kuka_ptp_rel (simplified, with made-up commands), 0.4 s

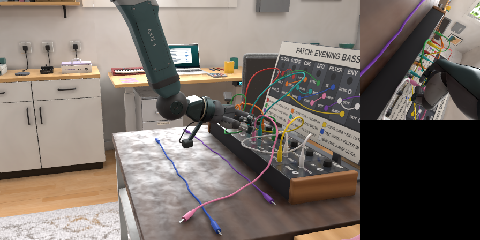R joints 20 64 97 -58 -80, 701 -263 909, 51 -81 -29, 85 53 0, 6, tips 18 32 107, 18 62 108, 6 43 74. Torso joints 705. Camera -11 -821 1188, 61 75 -28, 77 -63 -1

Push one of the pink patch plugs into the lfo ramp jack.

PTP_REL {A1 0.07, A2 -0.13, A3 0.19, A4 -0.06, A5 -0.01}
GRIP(0.0)
SET_thumb({thumb_x 0.1, thumb_y 3.9, thumb_z 0.0})
SET_index({index_x 0.5, index_y -5.0, index_z 0.1})
